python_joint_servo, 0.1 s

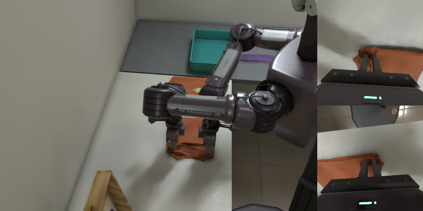R joints 83 -9 -114 91 -68 -7 158, 314 102 31, 0 0 -100, -53 85 0, 13. L joints 94 36 -125 102 -57 -4 6, 439 177 31, 0 0 -100, 53 -85 0, 13. Torso joints 766. Base. Camera -263 1060 1245, 50 -56 -66, -76 -65 -1
right.servo_j([1.456, -0.161, -1.982, 1.594, -1.178, -0.126, 2.763])
right.gripper.move(0.013)
left.servo_j([1.639, 0.628, -2.186, 1.778, -0.991, -0.064, 0.107])
left.gripper.move(0.013)
torso.move(0.766)
base.move(0.000, 0.000, 0.000)

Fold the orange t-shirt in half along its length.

right.servo_j([1.425, -0.167, -1.971, 1.571, -1.191, -0.149, 2.748])
left.servo_j([1.606, 0.657, -2.163, 1.777, -1.000, -0.089, 0.079])
